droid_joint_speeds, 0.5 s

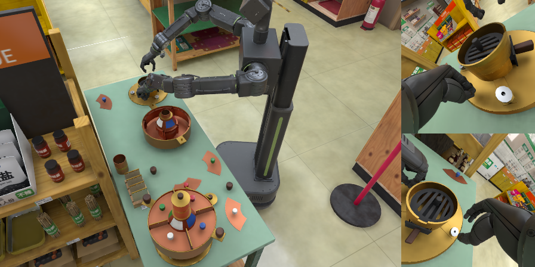R joints 101 38 -123 83 77 -36 44, 642 -198 103, -3 0 -100, 98 22 -3, 33, tips 12 17 105, 20 62 105, 5 62 105, -8 34 56, -18 33 50. L joints 88 9 -118 65 71 -33 46, 637 -20 36, 0 0 -100, -88 48 0, 0, tips 12 -37 104, 19 -41 105, 4 -40 104, -8 -34 54, -18 -33 48. Torso joints 663. Base. Camera 246 1269 1170, 4 -68 -74, -100 -7 1

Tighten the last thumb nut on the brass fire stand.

[-0.20, -0.04, 0.00, -0.19, 0.13, 0.23, -0.36, 0.59, 0.000, 0.000, 0.000, 0.000, 0.000, 0.000, 0.000, 0.000, 0.000, 0.000, 0.000, 0.000, 0.000, 0.000, 0.000, 0.00, 0.00, 0.00, 0.00, -0.01, 0.00, 0.00, 1.00, -0.002, 0.019, 0.009, 0.003, -0.007, 0.003, 0.001, -0.008, 0.005, 0.000, 0.000, -0.005, 0.000, -0.002, -0.005, 0.002, 0.000, 0.000, 0.000]
